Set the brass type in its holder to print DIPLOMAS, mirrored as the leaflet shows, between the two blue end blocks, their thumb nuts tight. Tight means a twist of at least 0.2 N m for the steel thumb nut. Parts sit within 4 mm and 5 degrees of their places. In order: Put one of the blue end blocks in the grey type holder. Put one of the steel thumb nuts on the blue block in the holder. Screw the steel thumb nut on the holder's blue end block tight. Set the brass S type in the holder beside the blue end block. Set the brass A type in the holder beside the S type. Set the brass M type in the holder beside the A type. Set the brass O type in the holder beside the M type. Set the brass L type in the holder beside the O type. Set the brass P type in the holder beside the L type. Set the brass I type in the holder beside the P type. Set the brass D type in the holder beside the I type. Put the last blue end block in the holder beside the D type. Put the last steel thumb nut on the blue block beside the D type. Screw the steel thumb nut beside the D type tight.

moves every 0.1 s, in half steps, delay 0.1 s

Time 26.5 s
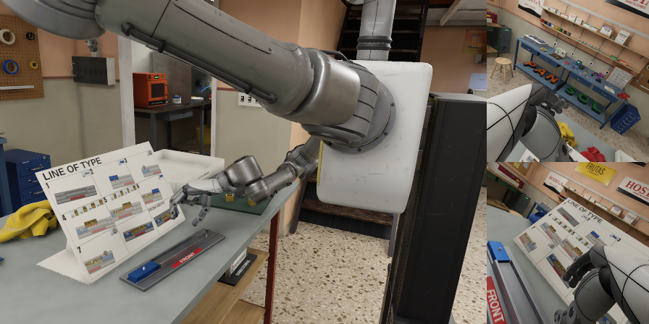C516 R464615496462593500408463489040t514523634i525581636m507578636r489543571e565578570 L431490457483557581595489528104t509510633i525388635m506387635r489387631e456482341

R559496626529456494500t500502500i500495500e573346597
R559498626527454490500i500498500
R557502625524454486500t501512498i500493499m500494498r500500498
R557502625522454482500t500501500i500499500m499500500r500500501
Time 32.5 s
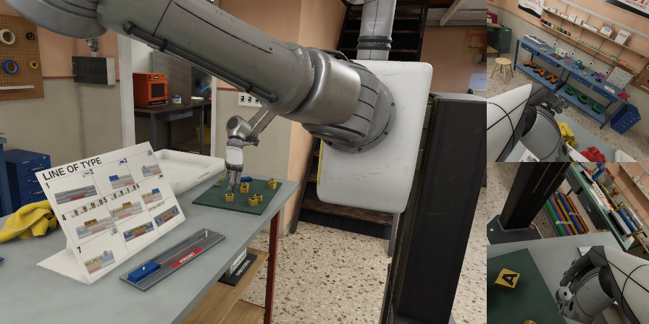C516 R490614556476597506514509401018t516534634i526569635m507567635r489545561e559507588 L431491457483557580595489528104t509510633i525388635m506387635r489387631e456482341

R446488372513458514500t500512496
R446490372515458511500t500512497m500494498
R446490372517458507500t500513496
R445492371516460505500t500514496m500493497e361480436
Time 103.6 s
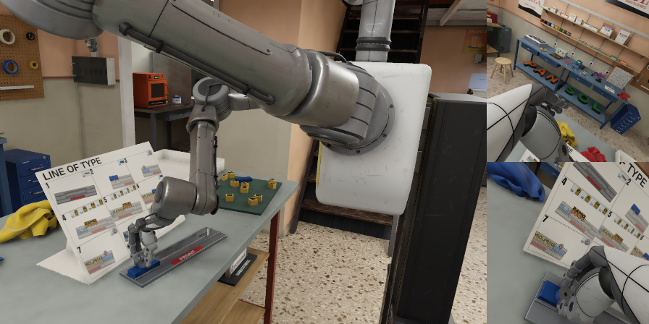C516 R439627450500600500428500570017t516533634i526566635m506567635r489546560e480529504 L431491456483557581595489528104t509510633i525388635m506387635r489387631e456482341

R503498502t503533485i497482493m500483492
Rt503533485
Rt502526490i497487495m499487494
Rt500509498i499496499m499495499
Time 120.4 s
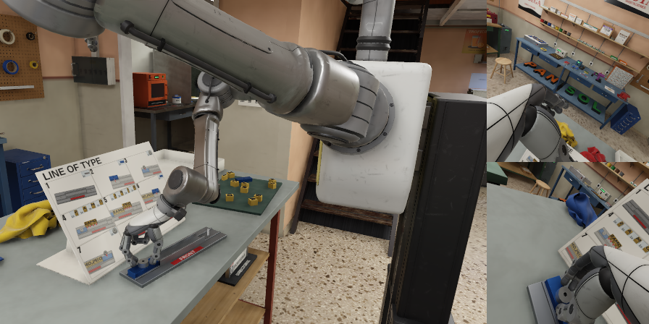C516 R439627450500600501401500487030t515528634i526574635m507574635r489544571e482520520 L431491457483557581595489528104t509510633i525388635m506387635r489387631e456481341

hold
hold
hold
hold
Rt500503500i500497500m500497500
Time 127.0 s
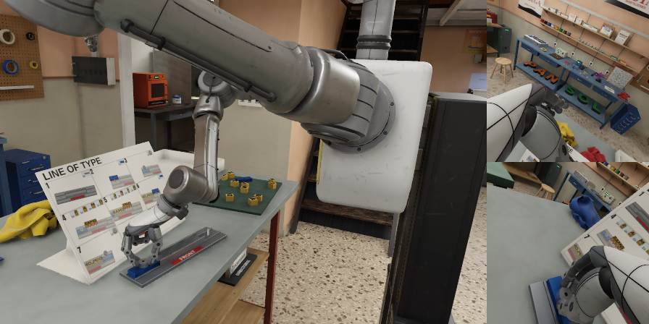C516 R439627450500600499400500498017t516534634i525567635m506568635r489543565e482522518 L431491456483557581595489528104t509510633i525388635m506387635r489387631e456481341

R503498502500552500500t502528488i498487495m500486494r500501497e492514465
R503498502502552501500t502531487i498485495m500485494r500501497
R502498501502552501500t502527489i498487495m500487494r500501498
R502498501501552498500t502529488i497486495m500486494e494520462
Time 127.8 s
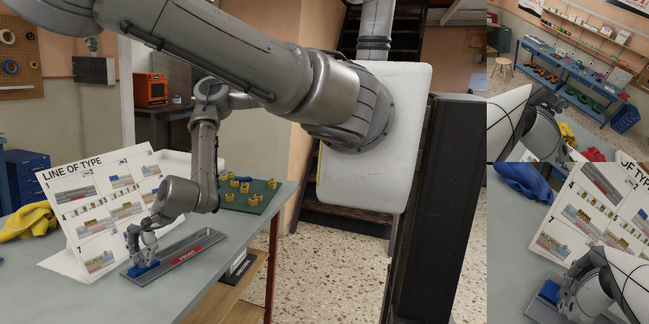C516 R440627450500600499424500565016t516534633i526566635m507567634r489547560e480529506 L431491456483557581595489528104t509510633i525388635m506387635r489387631e456481341

Rt502530487i497486495m499486494
Rt502530487
Rt501527489i498487495m500487494
Rt500520493i498490497m501490496
Rt500510497i499495498m500495498
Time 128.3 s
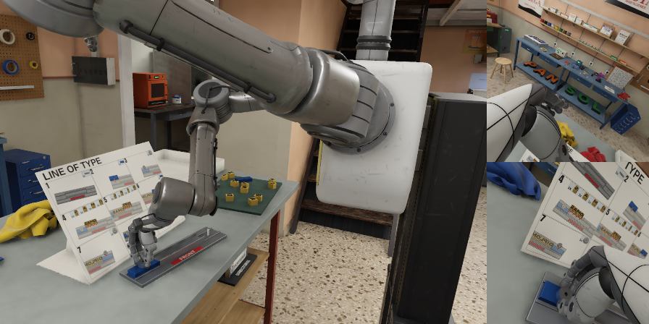C516 R439627450500600499429501570018t516533634i526567635m506568635r489547560e480530505 L431491456483557581595489528104t509510633i525388635m506387635r489387631e456481341

Rt500501500i499500500m499500500
Rt500501500m499500500
R503498502t500500499i500501500m500501500
Ri500501500
Rt500500499i500501500m500501500
Rt500497500i500504500m500504500
hold
R502498501500490500500m500502500
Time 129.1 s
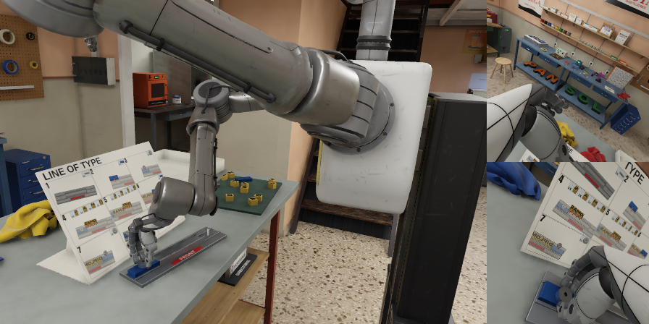C516 R439627450500600499429501570025t515530633i526571635m506571635r489547560e480530505 L431491456483557581595489528104t509510633i525388635m506387635r489387631e456481341

R502496501500474500500r500498504e498482511
R503496502500452500500t500499501m501501500r500497507
R503496502499432502500r500497507
R503498502499418502500r500499506e509470553
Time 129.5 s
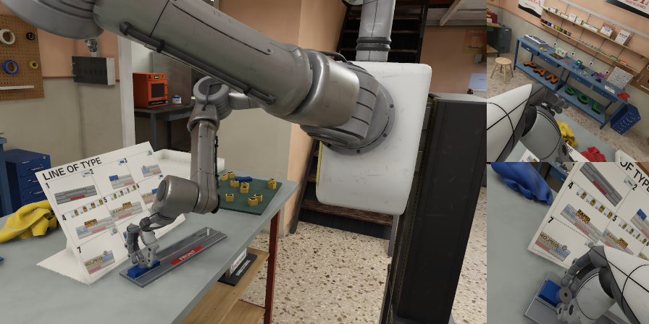C516 R439627450500600500414500550028t515528634i526573635m506573635r489544566e481526510 L431491456483557581595489528104t509510633i525388635m506387635r489387631e456482341

R503500502498414499500r500500504
R503500502498422499500i500501500r500500503e513478554
R505500503497438501500
R503498502497460501500
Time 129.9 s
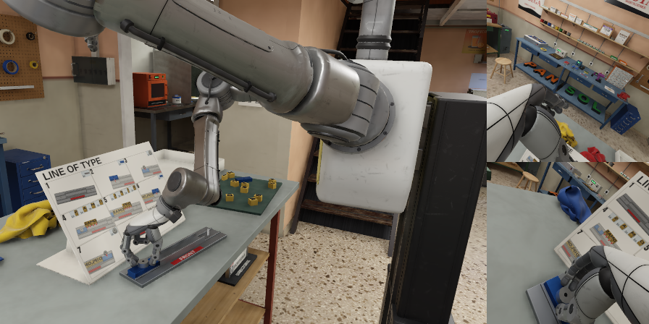C516 R439627450500600501400500495029t515528634i526573635m507574635r489543571e483521520 L431490457483557581595489528104t509510633i525388635m506387635r489387631e456481341

hold
R502498501498496499500
hold
hold
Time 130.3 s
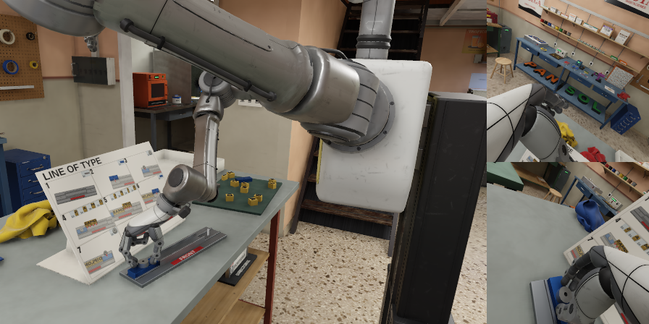C516 R439627450500600500402500483029t515528634i526574635m507574635r489543571e483521522 L431491456483557581595489528104t509510633i525388635m506387635r489387631e456481341

Rt501503500i500498500m500497500
Rt501507500i500495500m500494500
Rt502510500i500492500m500491500
Rt500499500i500491500m500496500
Ri500499501m500501500
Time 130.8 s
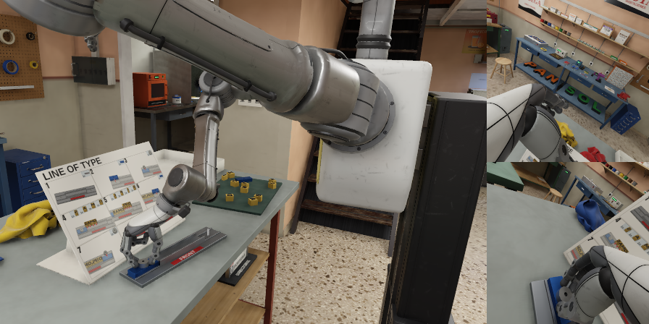C516 R439627450500600500401500483020t515532635i526568635m507569636r489543571e483521522 L431491457483557581595489528104t509510633i525388635m506387635r489387631e456481341

Rt501514495i499497498m500494497r500500499
Rt503529490i498492496m500488495r500500497
Rt504533488i498488495m499486494
R503498502500506500500t502525492i498490497m499488495r500500497
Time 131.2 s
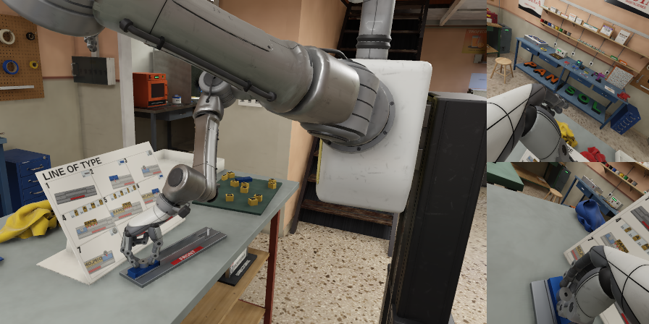C516 R440627450500600500401500483018t516534634i526567635m507568635r489543569e483521522 L431491456483557581595489528104t509510633i525388635m506387635r489387631e456481341

R502498501500516500500t502526491m499487495r500500497e497498489
R501498503500528500500t502524492r500500497
R501498503500542500500t502524492r500500497
R502498501502550501500t502526490i498489496r500501497e490514465
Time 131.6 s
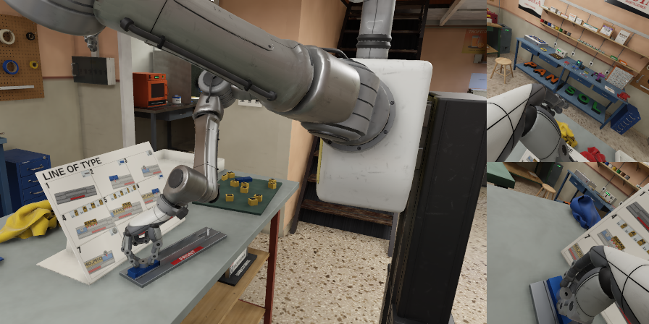C516 R440627450501600499400501498018t516534634i525567635m506568635r489543565e482522519 L431491456483557581595489528104t509510633i525388635m506387635r489387631e456481341

R502498501502552501500t502524491i499490497m500488495r500501497
R502496501502552501500t502526490m500487494r500501497
R502496501500552500500t503529489i498488496m500485494r500501498e495520465
R502498501500550500500t503532487i497486495m499484493
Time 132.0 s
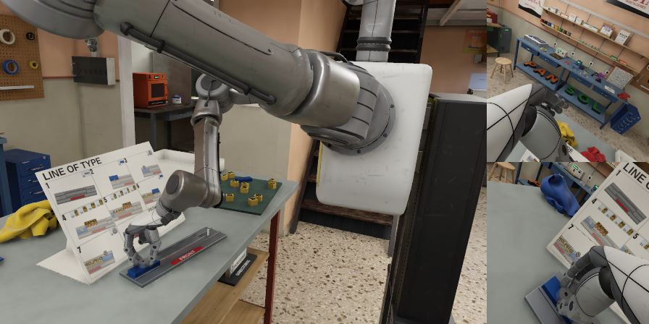C516 R440627450500600499406501535017t516534634i526567635m507568635r489545562e481526512 L431491456483557581595489528104t509510633i525388635m506387635r489387631e456481341

R502498501502550501500t503531487i497487495r499502499e496520463
R503498502502546501500t502526490i498490496m499487494
R503496502502536501500t502524491i499491497m500488495
R502496504500524500500t502524492
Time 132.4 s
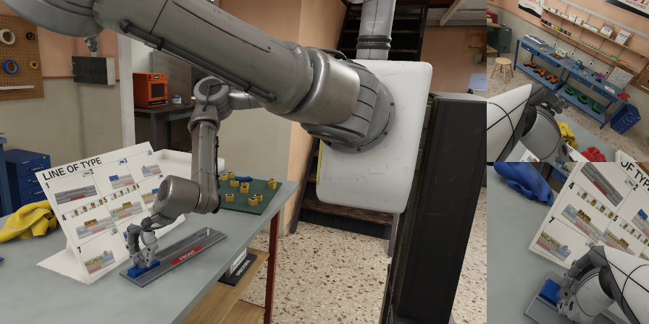C516 R440627450500600499424500565017t516534634i525567635m506568635r489547560e480530506 L431491456483557581595489528104t509510633i525388635m506387635r489387631e456481341

Rt502524492
Rt502526490i498490496m499487494
Rt502529488i498488496m499485493
Rt503533486i497487495m499484492
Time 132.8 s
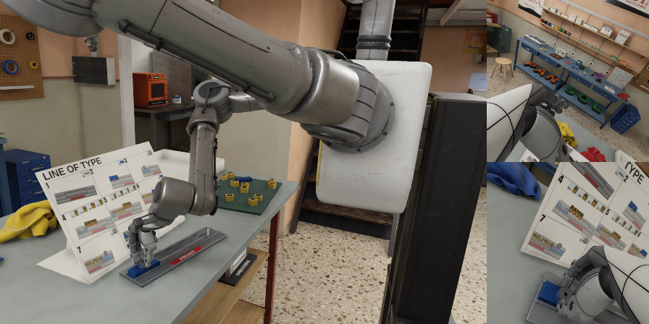C516 R440627450500600499429501570017t516534634i526567635m507568635r488547560e480530505 L431491456483557581595489528104t509510633i525388635m506387635r489387631e456481341

Rt501517495i499493498m500492497
Rt500499500i500501500m500500501
Rm500501500
Rt500499500i500501500
Ri500501500m500501499
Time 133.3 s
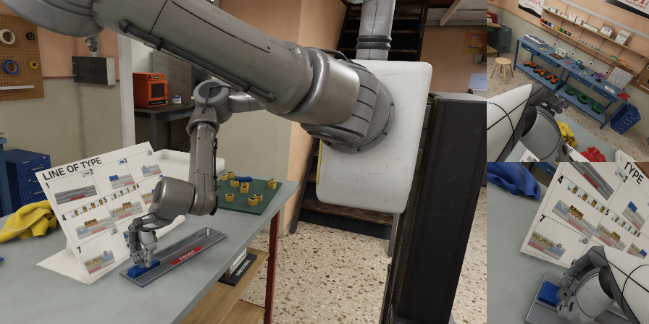C516 R439627450500600499429501570022t515531635i526569635m507570635r488547560e480530505 L431491457483557581595489528104t509510633i525388635m506387635r489387631e456481341

Rt500500499i500501500m500501500
Rt499496499i500505500m500504500
Rr500498505
Ri499504500r500499505
Ri499501501r500499506
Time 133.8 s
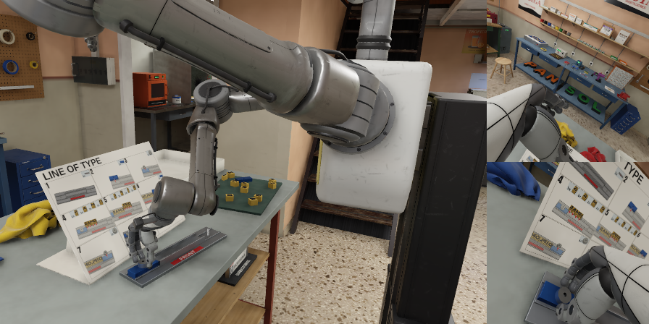C516 R439627450500600499429501570030t515527634i526574635m507573635r489545564e480530505 L431491457483557581595489528104t509510633i525388635m506387635r489387631e456481341

R503498499500490500500t500500501r501499506e498492499
R503498499500474500500e499486509
R503496502500452500500r500499504
R503496502500432500500t500501500r500499502e505472544
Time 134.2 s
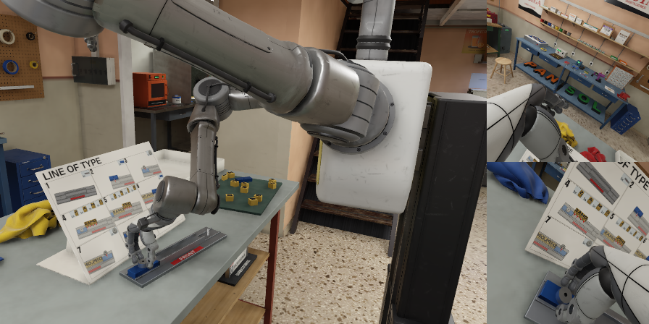C516 R439626450500600500417500556030t515527635i525574636m507574635r489544570e480527508 L431490456483557581595489528104t509510633i525388635m506387635r489387631e456481341

R502498504499418502500
R502500504497414501500e512472560
R502500504498422499500
R505500503498440499500
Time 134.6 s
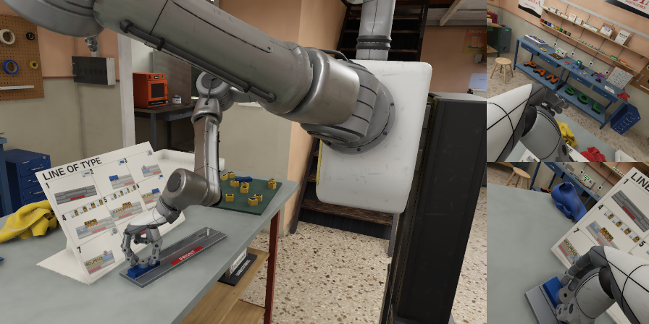C516 R439627450500600500400500501030t515527634i525574636m507574635r489543571e482521518 L431490457483557581595489528104t509510633i525388635m506387635r489387631e456481341

R503498502497462501500
R503498502497482501500
hold
hold
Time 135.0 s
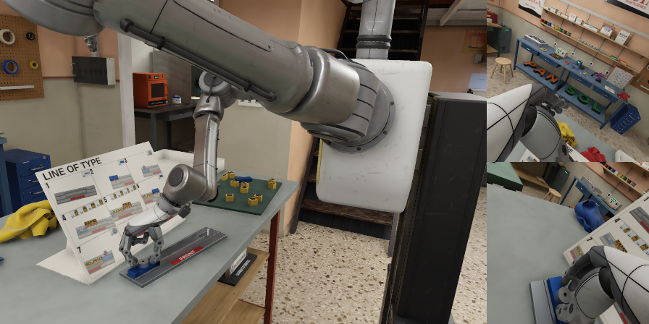C516 R439627450500600500401500483030t515527634i525574636m507574635r489543571e483521522 L431491456483557581595489528104t509510633i525388635m506387635r489387631e456481341

hold
Rt501504500i500495500m500496500
Rt501508500i500494500m500493500
Rt501505500i500493500
Rt500500499i500493500m500495500
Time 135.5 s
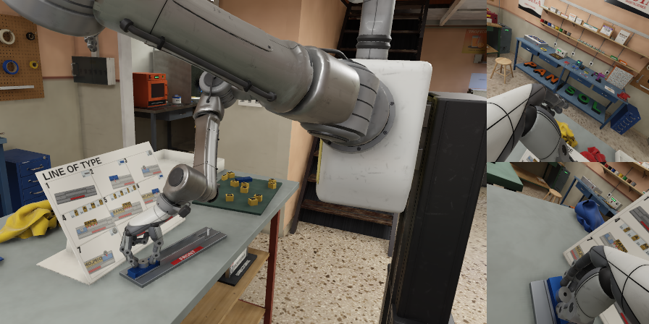C516 R439627450500600499401500483021t515531635i526569636m507569636r489543571e483521523 L431491456483557581595489528104t509510633i525388635m506387635r489387631e456481341

Rt501508498i500495499m500497499
Rt502522493i498490496m499491496r500500497
Rt504534487i497485493m499486493
Rt504536485i497483493m499485492r500500497
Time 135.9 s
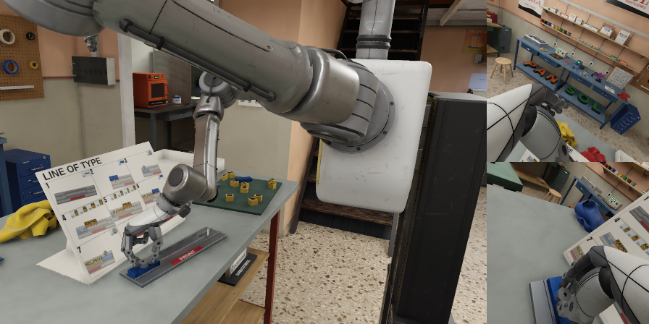C516 R439627450500600499401500483018t516533634i526567636m507567635r489543569e483521523 L431491456483557581595489528104t509510633i525388635m506387635r489387631e456481341

R503498499500506500500t504535485i497482493m499484492r500500497e495496485
R503498499500516500500t504534486i497481493m499485493r500500497e494500483
R503498499500528500500t504534485r500500497
R503498499500542500500t504534485r500501497
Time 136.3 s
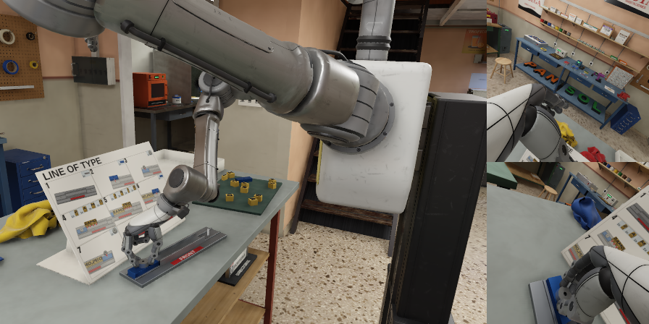C516 R440627450500600499400500494017t516534634i526567635m507567635r489543566e483521520 L431491456483557581595489528104t509510633i525388635m506387635r489387631e456482341

R503498499500550500500t504534485r500501497e490514462
R502498497500552500500t504534485r500501497
R501498498503554499500t504534485
R501498498503554499500t504534485r500501498
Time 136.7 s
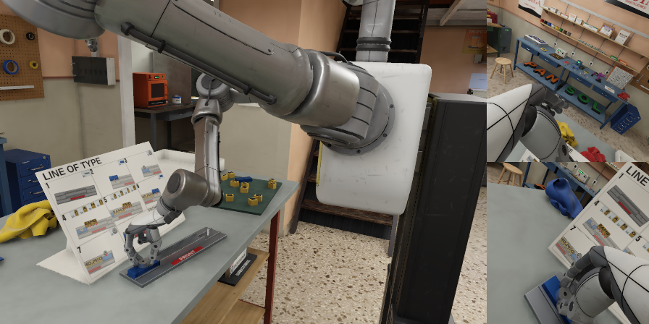C516 R440627450500600499405501530017t516533634i526567635m507567635r489545562e481524514 L431490456483557581595489528104t509510633i525388635m506387635r489387631e456482341

R503498499502554501500t504534485e495522460
R503498499500554500500t503534485r500501499
R503498502500548500500t503534486i497483494m499483492r500501499
R503498502502538501500t503533486i497484494m499482492e497514473
